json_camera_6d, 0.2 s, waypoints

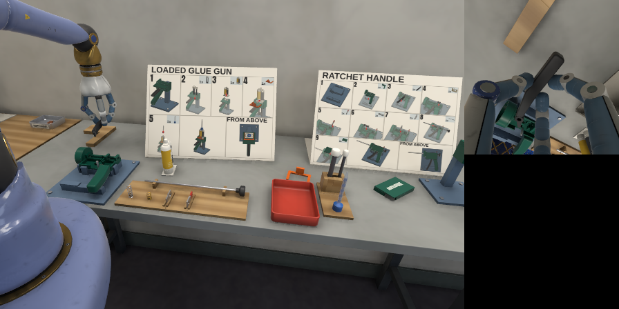R -428 -114 880, -3 86 51, 100 2 2, 20, tips 0 -20 147, 14 10 146, -14 9 146. Base. Camera 443, 2 -86 -50
{"arm": {"position": [-0.428, -0.114, 0.880], "rotation": [-0.009, -0.506, 0.863, 0.999, 0.022, 0.023], "gripper": 0.020, "thumb": [0.000, -0.020, 0.147], "index": [0.014, 0.010, 0.146], "middle": [-0.014, 0.009, 0.146]}, "base": [0.000, 0.000, 0.000]}

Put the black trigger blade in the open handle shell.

{"arm": {"position": [-0.426, -0.099, 0.850], "rotation": [-0.336, -0.474, 0.814, 0.942, -0.147, 0.303], "gripper": 0.005, "thumb": [0.000, -0.015, 0.146], "index": [0.011, 0.006, 0.144], "middle": [-0.012, 0.006, 0.145]}, "base": [0.000, 0.000, 0.000]}
